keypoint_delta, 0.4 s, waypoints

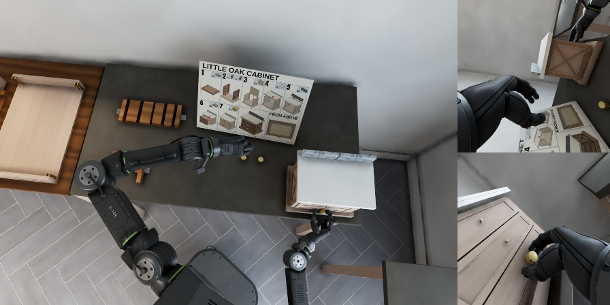R 356 1150 169, 9 0 100, 100 0 -9, 31, tips 13 17 104, 20 61 105, 5 61 105, -8 34 55, -18 33 50. L 57 967 367, 47 71 53, -88 35 31, 28, tips 13 -19 104, 20 -59 105, 5 -60 106, -8 -34 55, -18 -33 50. Base. Camera 2087, 1 94 33, 100 -1 0

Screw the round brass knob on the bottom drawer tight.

R502501500507502499491495501t500502500i500499500m500499500r500500499l500500499 L500500500499499500499499500t500501500m500499500r500499500l501500499 B500500500
